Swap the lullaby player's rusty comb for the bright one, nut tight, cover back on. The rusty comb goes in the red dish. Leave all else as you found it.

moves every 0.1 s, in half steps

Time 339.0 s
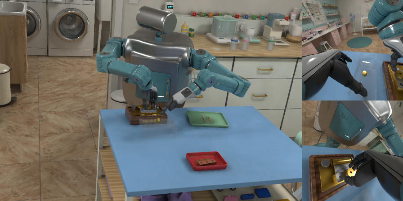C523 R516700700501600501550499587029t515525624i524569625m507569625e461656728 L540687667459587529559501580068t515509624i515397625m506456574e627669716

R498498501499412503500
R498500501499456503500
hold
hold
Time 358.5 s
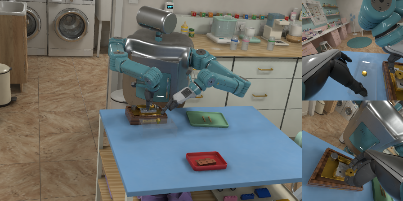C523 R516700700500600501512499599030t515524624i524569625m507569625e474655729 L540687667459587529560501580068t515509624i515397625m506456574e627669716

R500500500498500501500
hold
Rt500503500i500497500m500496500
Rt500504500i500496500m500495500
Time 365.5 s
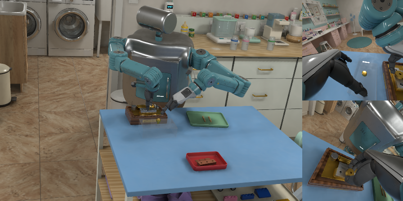C523 R516700700500600501512499599023t515526625i524564626m507565626e473654729 L540687667459587529559501580068t515509624i515397625m506456574e627669716

Rt500500499i500494500m500493500
Ri500494500m500499500
Rt501506499i499498499m499498499
Rt501517496i498494497m499493496
Rt502523493i498492496m499490495
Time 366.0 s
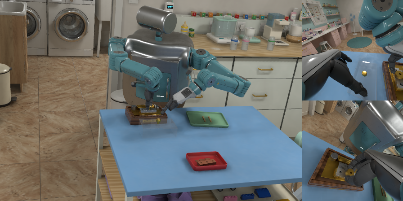C523 R516700700500600501512499599020t515527624i524561625m506563626e473654729 L540687667459587529559501580068t515509624i515397625m506456574e627669716

R500500500498520501500t502521494i498491497e479494497
R502500499498560501500
R502500499500594500500
R502500499501606497500t502522493i498489496m500489495e381504508
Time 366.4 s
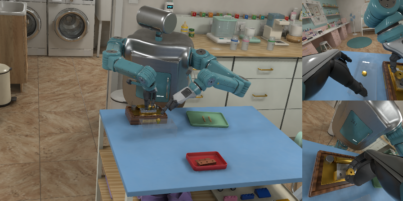C523 R516700700499600500549501587018t515529624i524561625m506563625e461654729 L540687667459587529559501580068t515509624i515397625m506456574e627669716

R502500499501608497500t502524492i498487496m500488495
R502500499499608498500t502527490i498486495m500487494e388488527
R501498497499608498500
R501498497499608498500e420458536
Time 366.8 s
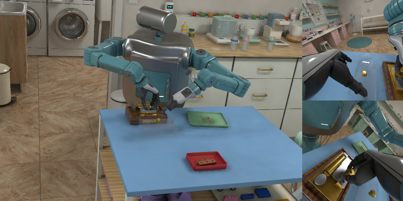C523 R516700700499600500596501527018t514529624i525560625m507563625e439652734 L540687667459586529559501580068t515509624i515397625m506456574e627669716

R501498497501602497500t504527490e442434536
R501498497498590496500
R501498497499578498500e496412524
R501498497499572498500
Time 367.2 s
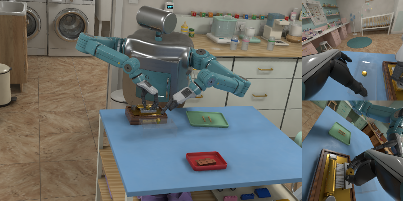C523 R516700700500600500592500461018t514529624i525560625m507563625e432636740 L540687667459586529559501580068t515509624i515397625m506456574e627669716

R499498498499570498500
R499500498500568500500e526456507
R499500498502574499500e513504491
R499500498500590500500e522524478
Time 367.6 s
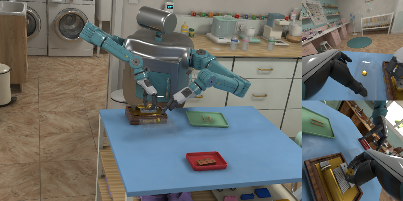C523 R516700700500600501561501421017t514529624i525560625m507563625e436626741 L540687667459586529559501580068t515509624i515397625m506456574e627669716

R499498498499604498500
R498498496499608498500e579488479
R498498496498604501500
R499498498498596501500e589486487
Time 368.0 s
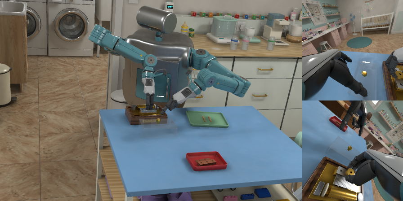C523 R516700700500600500490500401017t514529624i525560625m507563625e450626736 L540687667459587529560501580068t515509624i515397625m506456574e627669716

R499498498500586500500t505525491e569516481
R497498499500574500500t506524492i497489496m499487495e544548476
R497498499500562500500t508527490i497488495m498486494e534566474
R497498499499552503500m498485493e528564479
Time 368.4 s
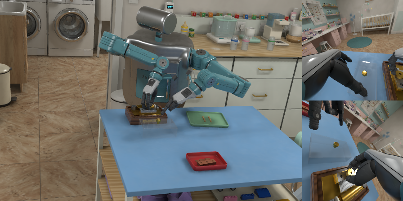C523 R516700699501600500439501421017t511529624i525559625m507563626e461634732 L540687667459587529560501580068t515509624i515397625m506456574e627669715

R496498500499540503500t510527490e518550487
R496500502500522500500
hold
hold
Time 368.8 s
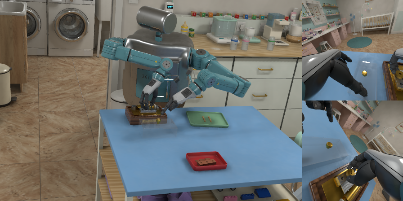C523 R516700699500600499425500433017t510529624i525559625m506563625e464641730 L540687667459586529559501580068t515509624i515397625m506456574e627669716

Rt512527490
hold
R498498501 Lt500501500i502499500m499500508
Lt500502500i505498500m498492529
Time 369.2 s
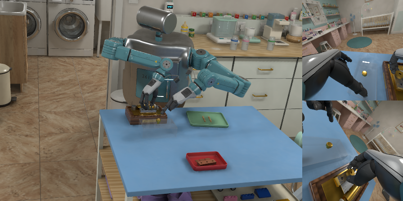C523 R516700699500600500426500433017t511529624i525559625m506563625e464641730 L540687667459586529559501580068t515510624i517397625m506457580e627669716

Rt513527490i496488495 Lt500502499i507497499m499464546
Lt500502499i506498499m500441539
Lm501454520
Lt500501500m502473502
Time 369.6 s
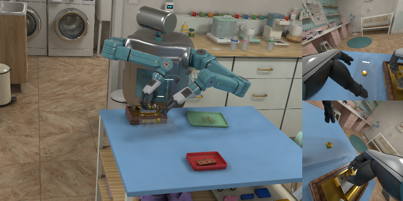C523 R516700699500600499426500433017t512529624i523560625m506563625e464641730 L540687667459586529559501580096t515512623i523398626m505402626e627669716

Lm501489499
hold
Rt513527490
Rt511522493i498489496m500488495 Lt500498501i501499500m500503500
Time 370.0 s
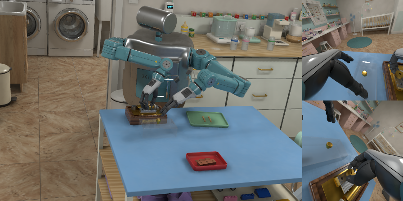C523 R516700699500600499426500433018t512529624i523560625m506563625e464641730 L540687667459586529559501580096t515512623i523399626m506394625e627669716

Rt504509498i499496499m500495498 Lt500493501i501505500m500509500
R498496501t499500500i500501500m500501500 L498500501t500489501i500509499m500512500
R498494501t499499500i500501500 L487504497t500487501i500509499m500512500
R498494501t500499500i500502500m500502500 L475510495i500509499m500512500
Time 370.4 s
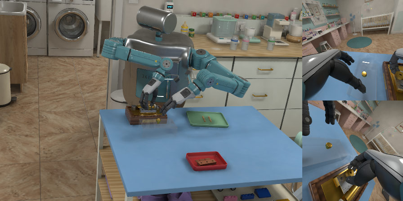C523 R516700699500600499425500433022t511526624i524562625m506565626e464641730 L538688667459586529560501580075t515499626i524409625m506408625e627669715

R498490501t501499500i499502500m500502500 L475518495t500495499i500512500m500512500
R500482500t501496500i499506500m500505500 L480524496t500496498i500513500m500512500
R501468502t503491500i500512500m500509500 L490524498t500492499i500511500m500511500
R497460499t503493500 L497518499t500490500i500505500m500505500
